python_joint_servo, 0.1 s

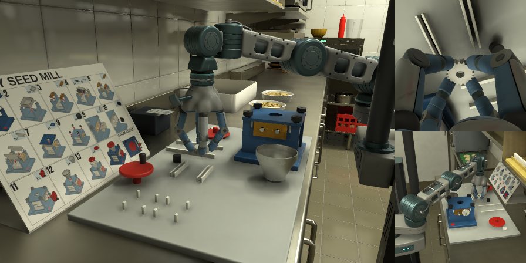R joints -73 -53 70 19 -20 91 120, -230 581 922, 0 0 -100, 89 45 1, 31, tips 0 -25 156, 25 0 157, 0 25 157, -25 0 157. Torso joints 575. Base. Camera -940 299 1199, 88 36 -30, 38 -92 1
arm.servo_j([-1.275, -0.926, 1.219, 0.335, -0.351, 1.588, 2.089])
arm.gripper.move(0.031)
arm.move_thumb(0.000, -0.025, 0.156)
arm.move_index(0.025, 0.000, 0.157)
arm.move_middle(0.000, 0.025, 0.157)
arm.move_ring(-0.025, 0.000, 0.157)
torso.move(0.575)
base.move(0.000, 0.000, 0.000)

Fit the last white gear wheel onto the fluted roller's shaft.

arm.servo_j([-1.298, -0.892, 1.182, 0.397, -0.380, 1.565, 2.018])
arm.gripper.move(0.016)
arm.move_thumb(0.000, -0.009, 0.149)
arm.move_index(-0.002, 0.000, 0.143)
arm.move_middle(0.000, -0.002, 0.142)
arm.move_ring(0.002, 0.000, 0.143)
